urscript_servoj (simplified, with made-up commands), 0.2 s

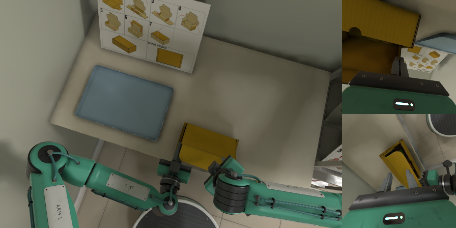R joints 88 16 -90 114 70 -92 31, 494 30 1025, 31 1 -95, -87 40 -28, 39. L joints 67 43 -113 130 -20 -91 111, 527 162 927, 95 1 -32, -3 100 -6, 2. Torso joints 678. Base. Camera 443 180 1798, 21 6 -98, 30 -95 1
right: servoj([1.5383, 0.2805, -1.5756, 1.9957, 1.2229, -1.6080, 0.5480])
right: rq_move(164)
left: servoj([1.1617, 0.7554, -1.9655, 2.2609, -0.3517, -1.5817, 1.9384])
left: rq_move(251)
set_torso([0.678])
set_base([0.000, 0.000, 0.0000])

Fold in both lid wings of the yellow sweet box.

right: servoj([1.5173, 0.2002, -1.5725, 1.7920, 1.3763, -1.5647, 0.1326])
right: rq_move(169)
left: servoj([1.1616, 0.7574, -1.9649, 2.2610, -0.3505, -1.5774, 1.9421])
left: rq_move(255)
set_base([0.000, 0.000, 0.0002])
